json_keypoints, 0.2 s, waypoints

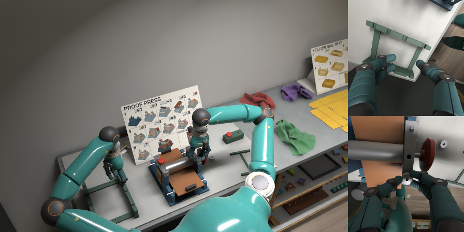R 384 -171 160, 1 0 -100, 1 -100 1, 14, tips 0 -16 144, 12 15 146, -12 16 146. L 454 184 180, -1 -1 -100, -98 -20 1, 42, tips 0 30 146, 12 -29 146, -12 -29 146. Base. Camera -372 443 1177, 65 -42 -63, -54 -84 0
{"right": {"points": [382.5, -170.3, 280.2, 384.0, -153.8, 160.1, 384.3, -187.9, 160.3], "thumb": [0.0, -15.7, 144.2], "index": [11.5, 15.2, 145.9], "middle": [-11.5, 15.7, 146.0]}, "left": {"points": [455.3, 184.5, 300.5, 423.4, 177.5, 180.9, 484.1, 190.1, 180.1], "thumb": [0.0, 30.2, 145.8], "index": [11.5, -28.6, 146.2], "middle": [-11.5, -29.2, 146.1]}, "base": [0.0, 0.0, 0.000]}

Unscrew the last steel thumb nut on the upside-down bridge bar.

{"right": {"points": [382.4, -170.1, 282.2, 379.4, -162.0, 162.1, 388.9, -179.8, 162.4], "thumb": [0.0, 8.5, 131.5], "index": [11.5, -4.6, 137.1], "middle": [-11.5, -4.7, 137.2]}, "left": {"points": [455.2, 184.8, 300.7, 423.4, 177.7, 181.1, 484.1, 190.4, 180.3], "middle": [-11.5, -29.1, 146.1]}}
